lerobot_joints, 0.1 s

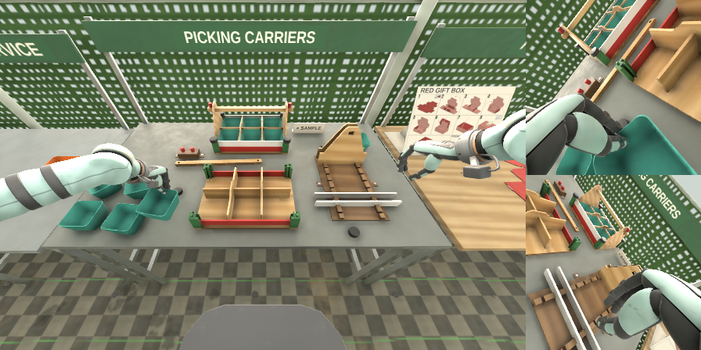R joints 77 110 -74 122 108 -48 27, 438 -363 243, 0 0 -100, 94 34 0, 15, tips 12 25 104, 18 53 105, 3 53 105. L joints 51 79 -54 111 79 -67 64, 489 316 103, -14 2 -99, -98 11 14, 0, tips 13 -32 105, 18 -43 106, 3 -45 105. Torso joints 253. Base. Head 0 42. Camera 135 0 577, 66 0 -75, 0 -100 0
{"right_j1.pos": 77.2, "right_j2.pos": 109.8, "right_j3.pos": -74.2, "right_j4.pos": 122.2, "right_j5.pos": 107.7, "right_j6.pos": -48.3, "right_j7.pos": 26.8, "right_grip.pos": 19, "right_thumb_x.pos": 12.3, "right_thumb_y.pos": 25.1, "right_thumb_z.pos": 104.3, "right_index_x.pos": 18.0, "right_index_y.pos": 53.3, "right_index_z.pos": 105.1, "right_middle_x.pos": 2.9, "right_middle_y.pos": 53.1, "right_middle_z.pos": 105.0, "left_j1.pos": 50.5, "left_j2.pos": 79.2, "left_j3.pos": -54.2, "left_j4.pos": 111.5, "left_j5.pos": 79.4, "left_j6.pos": -67.5, "left_j7.pos": 63.5, "left_grip.pos": 0, "left_thumb_x.pos": 12.6, "left_thumb_y.pos": -32.0, "left_thumb_z.pos": 104.9, "left_index_x.pos": 18.0, "left_index_y.pos": -43.4, "left_index_z.pos": 105.9, "left_middle_x.pos": 3.1, "left_middle_y.pos": -44.7, "left_middle_z.pos": 105.1, "t1.pos": 253.5, "forward.pos": 0.0, "left.pos": 0.0, "turn_left.pos": 0.0, "pan.pos": -0.1, "tilt.pos": 42.0}

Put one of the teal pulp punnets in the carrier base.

{"right_j1.pos": 77.2, "right_j2.pos": 109.7, "right_j3.pos": -74.3, "right_j4.pos": 122.0, "right_j5.pos": 107.7, "right_j6.pos": -48.3, "right_j7.pos": 26.8, "right_grip.pos": 19, "right_thumb_x.pos": 12.2, "right_thumb_y.pos": 25.4, "right_thumb_z.pos": 104.2, "right_index_x.pos": 18.0, "right_index_y.pos": 53.3, "right_index_z.pos": 105.1, "right_middle_x.pos": 2.9, "right_middle_y.pos": 53.6, "right_middle_z.pos": 105.5, "left_j1.pos": 56.2, "left_j2.pos": 76.7, "left_j3.pos": -54.2, "left_j4.pos": 109.8, "left_j5.pos": 84.6, "left_j6.pos": -73.8, "left_j7.pos": 65.2, "left_grip.pos": 0, "left_thumb_x.pos": 13.5, "left_thumb_y.pos": -38.6, "left_thumb_z.pos": 102.9, "left_index_x.pos": 17.6, "left_index_y.pos": -39.6, "left_index_z.pos": 104.8, "left_middle_x.pos": 3.5, "left_middle_y.pos": -42.5, "left_middle_z.pos": 103.9, "t1.pos": 253.5, "forward.pos": 0.1, "left.pos": 0.1, "turn_left.pos": 0.0, "pan.pos": -0.1, "tilt.pos": 42.0}
